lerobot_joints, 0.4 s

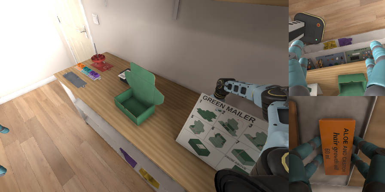R joints 74 68 -109 50 -72 61 121, 428 -609 28, -1 0 -100, 80 59 -1, 49, tips 19 -32 131, 19 33 131, -19 33 131, -19 -33 131. L joints 110 75 -89 122 -75 104 64, 379 291 330, 0 0 -100, 96 26 0, 112, tips 19 66 131, 19 -67 131, -19 -67 131, -19 66 131. Torso joints 807. Base. Camera 129 -31 650, 66 -26 -71, -36 -93 0
{"right_j1.pos": 73.7, "right_j2.pos": 68.3, "right_j3.pos": -108.8, "right_j4.pos": 49.8, "right_j5.pos": -71.6, "right_j6.pos": 60.6, "right_j7.pos": 121.3, "right_grip.pos": 44, "right_thumb_x.pos": 18.6, "right_thumb_y.pos": -32.3, "right_thumb_z.pos": 131.2, "right_index_x.pos": 18.6, "right_index_y.pos": 33.3, "right_index_z.pos": 131.4, "right_middle_x.pos": -18.6, "right_middle_y.pos": 33.0, "right_middle_z.pos": 131.3, "right_ring_x.pos": -18.6, "right_ring_y.pos": -32.8, "right_ring_z.pos": 131.3, "left_j1.pos": 109.9, "left_j2.pos": 75.0, "left_j3.pos": -89.3, "left_j4.pos": 121.6, "left_j5.pos": -74.7, "left_j6.pos": 104.2, "left_j7.pos": 63.8, "left_grip.pos": 100, "left_thumb_x.pos": 18.6, "left_thumb_y.pos": 66.1, "left_thumb_z.pos": 131.0, "left_index_x.pos": 18.6, "left_index_y.pos": -66.5, "left_index_z.pos": 131.2, "left_middle_x.pos": -18.6, "left_middle_y.pos": -66.5, "left_middle_z.pos": 131.2, "left_ring_x.pos": -18.6, "left_ring_y.pos": 65.6, "left_ring_z.pos": 131.0, "t1.pos": 807.2, "forward.pos": 0.0, "left.pos": 0.0, "turn_left.pos": 0.0}

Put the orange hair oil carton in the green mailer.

{"right_j1.pos": 82.5, "right_j2.pos": 74.4, "right_j3.pos": -107.8, "right_j4.pos": 58.8, "right_j5.pos": -78.5, "right_j6.pos": 67.8, "right_j7.pos": 125.6, "right_grip.pos": 29, "right_thumb_x.pos": 18.6, "right_thumb_y.pos": -27.0, "right_thumb_z.pos": 130.3, "right_index_x.pos": 18.6, "right_index_y.pos": 23.3, "right_index_z.pos": 129.5, "right_middle_x.pos": -18.6, "right_middle_y.pos": 23.9, "right_middle_z.pos": 129.4, "right_ring_x.pos": -18.6, "right_ring_y.pos": -23.6, "right_ring_z.pos": 129.4, "left_j1.pos": 109.9, "left_j2.pos": 75.2, "left_j3.pos": -89.3, "left_j4.pos": 121.8, "left_j5.pos": -74.7, "left_j6.pos": 104.2, "left_j7.pos": 63.8, "left_grip.pos": 100, "left_thumb_x.pos": 18.6, "left_thumb_y.pos": 66.2, "left_thumb_z.pos": 131.0, "left_index_x.pos": 18.6, "left_index_y.pos": -65.6, "left_index_z.pos": 131.7, "left_middle_x.pos": -18.6, "left_middle_y.pos": -65.6, "left_middle_z.pos": 131.2, "left_ring_x.pos": -18.6, "left_ring_y.pos": 65.5, "left_ring_z.pos": 131.3, "t1.pos": 807.3, "forward.pos": 0.1, "left.pos": 0.2, "turn_left.pos": 0.0}
